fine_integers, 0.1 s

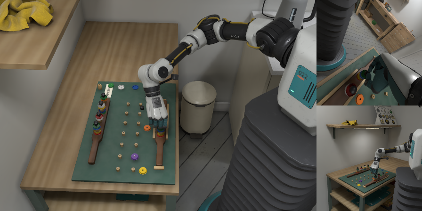R 318 -376 93, 0 0 -100, 24 97 0, 0, tips 17 35 106, 19 53 107, 6 43 74, -10 40 66, -21 39 60. Base. Camera 769 324 1048, -37 -60 -71, -85 53 0
31788,-37628,9287,3853,31129,-11,0,1737,3499,10647,1928,5269,10743,647,4348,7384,-954,4014,6605,-2127,3903,5973,0,0,0

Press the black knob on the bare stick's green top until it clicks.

31639,-37624,8213,3850,31138,-33,0,1751,3761,10665,1955,4980,10689,570,4349,7383,-956,4016,6620,-2075,3916,5903,0,-5,0
